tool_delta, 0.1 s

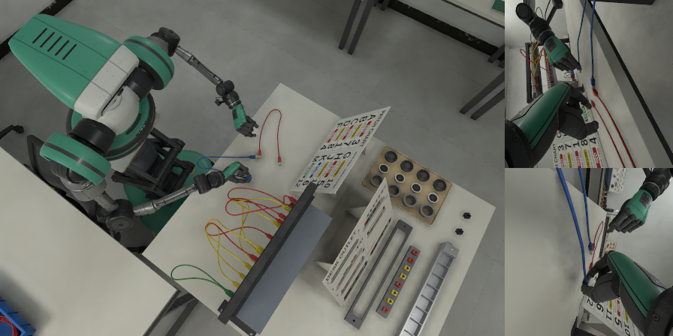R -24 1280 448, 79 58 -19, 23 -1 97, 1, tips 15 35 124, 16 58 125, 6 44 68, -9 40 60, -21 40 54. L 6 1258 663, 80 57 -18, 22 -1 97, 16, tips 15 -25 124, 16 -69 125, 6 -43 74, -10 -40 66, -21 -39 59. Base. Camera 1310, 0 93 36, 100 0 0

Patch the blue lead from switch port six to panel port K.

R492470495500500500499t502520493i503481492m500500498r500501498l500501498 L502460501491500494500t500500500i500500500m500500500r500500500l499500500
